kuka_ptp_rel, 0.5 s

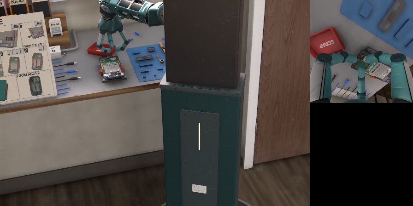R joints -72 20 75 -29 -66 -132, 271 427 51, 0 0 -100, -88 -48 0, 24, tips 0 -21 136, 18 10 136, -18 10 137. Torso joints 821. Base. Camera -1395 -237 979, 80 24 -55, 26 -96 -5

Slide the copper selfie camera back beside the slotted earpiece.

PTP_REL {A1 -2.49, A2 6.73, A3 -11.52, A4 -10.52, A5 -15.65, A6 32.23}
GRIP(12.9)
SET_thumb({thumb_x 0.0, thumb_y 5.5, thumb_z -0.9})
SET_index({index_x -5.6, index_y -2.9, index_z -0.8})
SET_middle({middle_x 5.3, middle_y -3.8, middle_z -1.1})
